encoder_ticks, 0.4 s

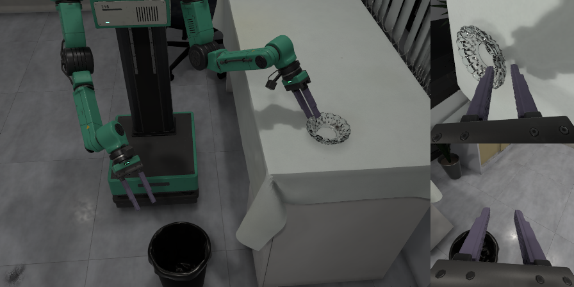R joints 32 -2 -20 38 -136 20 -42, 636 25 637, 71 39 -59, 49 -87 0, 40. L joints 20 5 37 102 -11 -78 81, 445 555 785, 48 46 -75, -66 -37 -65, 27. Torso joints 643. Camera 1370 165 1631, -69 6 -72, 8 100 1
2414,2020,1815,2483,506,2270,1572,40,2270,2101,2472,3205,1921,1161,2971,27,643

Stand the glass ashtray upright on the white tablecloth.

2414,2021,1815,2483,506,2271,1572,40,2267,2087,2450,3353,1905,1022,2960,27,643
